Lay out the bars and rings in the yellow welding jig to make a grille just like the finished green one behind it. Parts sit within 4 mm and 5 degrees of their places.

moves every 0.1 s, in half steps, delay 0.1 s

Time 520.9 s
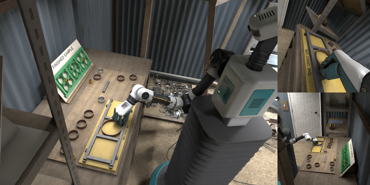C541 R492729437482597484428476435001t516537624i521554627m504553626r488559621l473549609e594704462

R503486497t500495500i500509499m500507500r500506500l500511500
R501478499i500505499m500505500r500502501l500511500
R500466497t499499500i500501498r499497501l501506500
R501458499i500499499l500503500
R501456499i500498500r500497500
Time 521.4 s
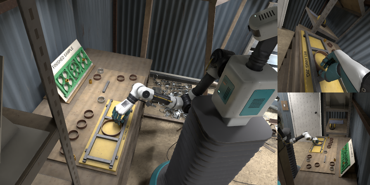C541 R492725437482597484428476435013t515532624i521562626m504560625r488563622l473561609e593703462

R501460499t500501500
R501474499
hold
hold
hold
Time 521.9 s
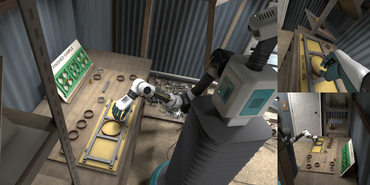C541 R492718437482597484428476435011t515534624i521560626m504560625r488560622l473562609e592703461

Rt500498501i500503501
Rt500489503i501514503m500507502r500496497l500499499
Rt500473502i502528502m500523503r501483483l504489494
Rt500462499i502534499m501536501r502477462l507479478
Rt500465496i502532496m502537498r503485452l507478461
Rt500477496i501521496m502526497r501497464l503489461
Rr500503486l500499476
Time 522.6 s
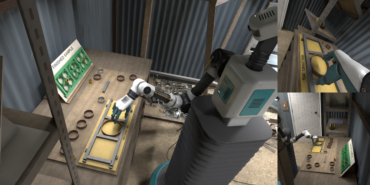C541 R492718437482597484428476435081t515498625i523596627m505594627r491537585l479540587e592703461

Rr500500497l499503490
Rr500500498l500501496
R500496500500502500500t500513502i500488501m500492500r500501496l500500496
R497496511501506499500t500517502i500485501m500488500
R491496528503512497500t500515501i500486501m500488500
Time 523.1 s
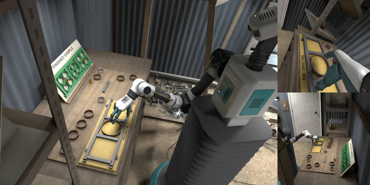C541 R492718437482597484428476435096t515490623i524603625m506605625r490539567l479540561e592703461

R482496550504520496500t500510500i500488500m500488500
R474498571504528496500t500510500i500488500m500488500
R468498591504532493500t500513500i500489500m500488500
R464498602504532493500t500511500i500488500m500488500
R461496605504532493500t500509500i500488500m500488500
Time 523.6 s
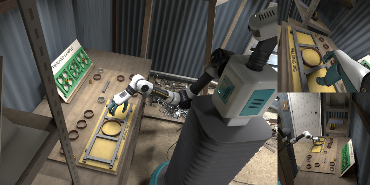C541 R486718454484598490415481451052t515514625i524580626m506583625r491540566l479539559e588701473

R461496605504532493500t500509500i500488500m500488500
R461496605504530493500t500510500i500494500m500489500
R463496606504532493500t500504500i500496500m500495500
R463496606504532493500t500504500m500496500
R461496605503532492500t501504499i500497499m500497499
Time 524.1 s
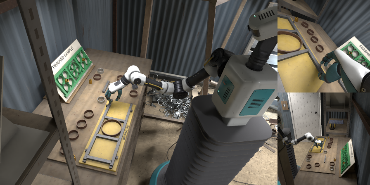C541 R477718479488599496405488472027t515525625i524567626m506568626r491540566l479539559e582695485

R460496606502532493500t500502500i500500499m500498500
R461496605502532493500i500501500
R463496606502532493500
R463500604502530493500
R466508595502528493500
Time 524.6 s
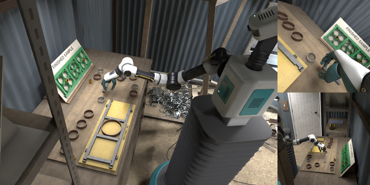C541 R468718505495600499400495499024t515527625i524567625m506566625r491540566l479539559e572686493

R472518581502524493500i500499500
R478526562502518496500
R486526543501512499500
R494520522
R498510510
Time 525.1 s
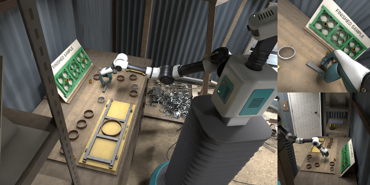C541 R461724525500600499402500517023t515527625i524566625m506566626r491540566l479539559e560675494

hold
hold
hold
R503498497
R503506497
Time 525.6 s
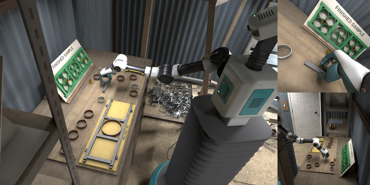C541 R460726526500600500402500518023t515527625i524566625m506566626r491540566l479539559e559673493

R504514496
R504522496
R503526497
R503520497500502500500
R503510497t500507500i500495500m500495500
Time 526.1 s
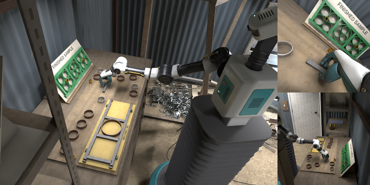C541 R460731526500600500402500518023t515527625i524566625m506566626r491540566l479539559e558673492

hold
R504498499t500507500i500495500m500494500
Rt500503499i500499500m500499500
Rt501511497i499496499m500496498r500500499l500500499
Rt502520493i498491497m500492496r500500497l500500497
Rt502524491i498489496m499489495
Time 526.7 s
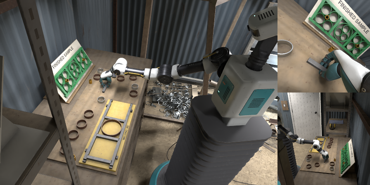C541 R460732526500600500402500519012t515534625i524561626m506561625r491540565l479539559e558673491

Rt502522491m499490495r500500497l501500497
R506486495500494500500t502523491i499489496m499489495r499500497l501501498
R507472490500488500500l501501498
R513454482501474501500i498488496r500500497l500500498
R519440471501462501500i498489496l500500498
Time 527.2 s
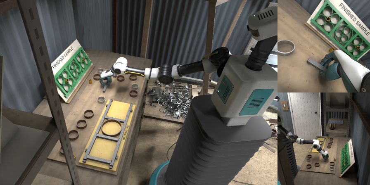C541 R461730525500600500401500513010t515535624i524560625m506561625r490540561l479540555e559674492

R530444458500450500500t502522491r500501497l500500498
R536456447500444500500
R540474438500442500500t502521492r500501498l500501498
R542486433499440501500
R545492431497440500500r500501498
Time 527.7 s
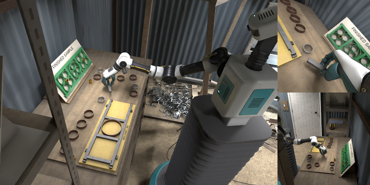C541 R469721512499600501406500465010t515535624i524560625m506560625r490541557l478541552e568679500

R545494431499440499500
R545494431499442499500
R545494431500440500500r499502499
R545494431499440501500l500501500
R543494432497442500500
